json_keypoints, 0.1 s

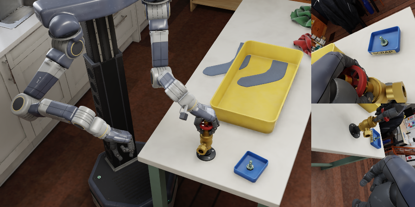R 480 -216 176, 33 -6 -94, 19 98 0, 15, tips 15 26 124, 15 68 126, 7 43 74, -10 40 66, -21 39 60. L 533 127 143, 0 0 -100, -59 -81 0, 20, tips 17 -31 123, 21 -66 124, 4 -66 124, -13 -65 122, -28 -67 110. Base. Camera 1486 -619 1405, -65 36 -67, 54 84 -7
{"right": {"points": [439.7, -208.6, 288.9, 476.3, -233.2, 176.0, 483.0, -199.2, 176.1], "thumb": [14.8, 25.8, 124.2], "index": [15.1, 67.8, 125.7], "middle": [6.6, 43.3, 74.0], "ring": [-9.6, 40.3, 66.0], "little": [-21.0, 38.9, 59.7]}, "left": {"points": [533.8, 127.3, 263.0, 521.8, 111.2, 143.0, 545.2, 143.3, 142.9], "thumb": [16.6, -31.3, 122.5], "index": [21.3, -66.1, 123.9], "middle": [4.0, -66.0, 124.0], "ring": [-12.7, -64.8, 121.7], "little": [-27.8, -67.0, 109.6]}, "base": [0.0, 0.0, 0.000]}

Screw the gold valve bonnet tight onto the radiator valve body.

{"right": {"points": [440.0, -208.1, 288.9, 476.6, -232.8, 176.0, 483.3, -198.9, 176.0], "thumb": [14.8, 25.9, 124.2], "index": [14.8, 67.7, 125.6], "middle": [6.1, 43.3, 73.8], "ring": [-9.7, 40.3, 65.8], "little": [-20.7, 38.8, 59.7]}, "left": {"points": [532.8, 129.7, 263.6, 520.9, 124.5, 143.6, 543.5, 135.1, 143.5], "thumb": [17.1, -51.8, 115.6], "index": [20.3, -54.5, 121.5], "middle": [4.7, -61.0, 121.9], "ring": [-12.7, -65.1, 121.8], "little": [-27.7, -67.0, 109.5]}}
